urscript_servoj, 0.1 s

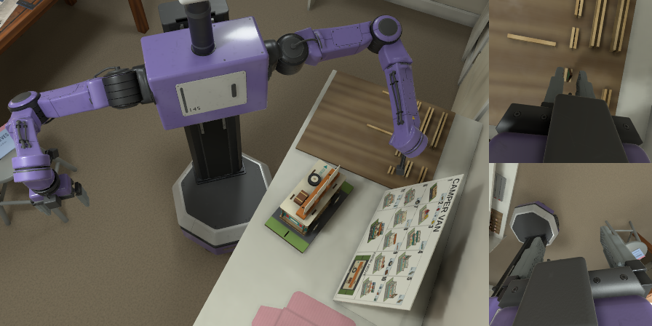R joints 134 108 68 124 -25 -152 82, 329 -460 231, 0 0 -100, 0 -100 0, 94. L joints 69 96 94 106 -65 -127 -167, 304 587 83, -41 36 -84, 67 74 0, 24. Torso joints 739. Base. Camera 918 -74 1298, -48 10 -87, 24 97 -3
servoj([2.3463, 1.8913, 1.1897, 2.1675, -0.4416, -2.6568, 1.4365]) # right
rq_move(0) # right
servoj([1.1975, 1.6798, 1.6446, 1.8431, -1.1268, -2.2090, -2.9063]) # left
rq_move(189) # left
set_torso([0.739])
set_base([0.000, 0.000, 0.0000])

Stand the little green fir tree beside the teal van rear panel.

servoj([1.1948, 1.6797, 1.6354, 1.8408, -1.1434, -2.1863, -2.9184]) # left
set_base([0.000, 0.000, -0.0001])
